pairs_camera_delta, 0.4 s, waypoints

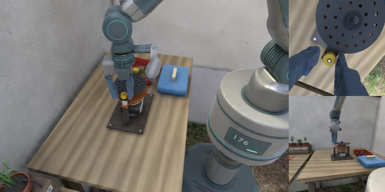R -56 -6 656, 5 72 69, 100 -4 -2, 34. Base. Camera 620, 0 -72 -69

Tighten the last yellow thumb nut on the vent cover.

position x=-6 y=-8 z=+9 rotation rx=-0.1 ry=-39.3 rz=-38.0 | base forward=+0 left=+0 turn_left=+0.0
